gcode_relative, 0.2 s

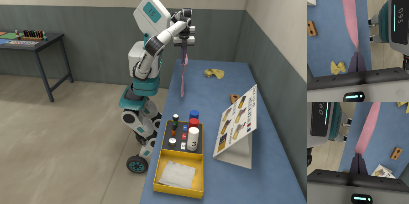R 318 -130 314, 2 4 -100, 99 15 3, 2. L 324 112 314, 3 -3 -100, -100 3 -3, 2. Base. Camera 331 -1447 888, -14 81 -57, 99 16 -1

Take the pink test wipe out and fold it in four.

T1 G91 G1 X19.4 Y-0.3 Z-7.1 A-0.3 B-0.9 C0.0 S3.4
T2 G91 G1 X19.9 Y-0.7 Z-7.3 A0.2 B-0.5 C0.0 S5.1
